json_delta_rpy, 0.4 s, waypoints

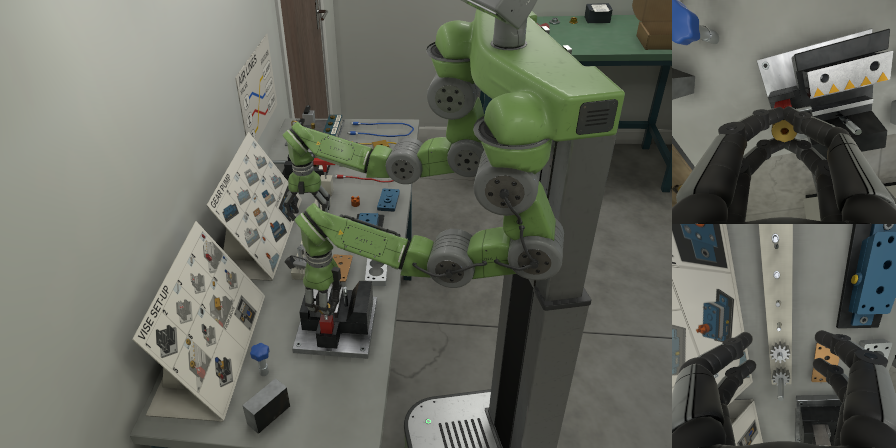R 463 -381 131, 0 1 -100, -97 25 1, 69, tips 19 -43 147, 18 43 147, -18 43 147, -18 -43 146. L 447 36 139, 0 0 -100, -50 -87 0, 0, tips 20 5 145, 18 -6 146, -18 -4 144, -18 5 145. Base. Camera 448 1146 1196, -3 -81 -59, -99 9 -7

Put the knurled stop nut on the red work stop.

{"right": {"position": {"x": 0.1, "y": 0.0, "z": -0.1}, "grip": 0.56, "thumb": {"thumb_x": 0.0, "thumb_y": 0.2, "thumb_z": 0.0}, "index": {"index_x": 0.0, "index_y": 0.4, "index_z": 0.0}, "middle": {"middle_x": 0.0, "middle_y": 0.4, "middle_z": 0.0}, "ring": {"ring_x": 0.0, "ring_y": -0.4, "ring_z": 0.0}}, "left": {"position": {"x": -0.1, "y": -0.1, "z": -6.0}, "rotation": {"roll": 0.0, "pitch": 0.5, "yaw": 0.0}, "thumb": {"thumb_x": -1.0, "thumb_y": -8.1, "thumb_z": -3.9}, "index": {"index_x": 0.0, "index_y": 13.3, "index_z": -6.2}, "middle": {"middle_x": 0.0, "middle_y": 9.4, "middle_z": -4.7}, "ring": {"ring_x": 0.0, "ring_y": -11.1, "ring_z": -5.3}}, "base": {"forward": 0.1, "left": 0.1, "turn_left": 0.0}}
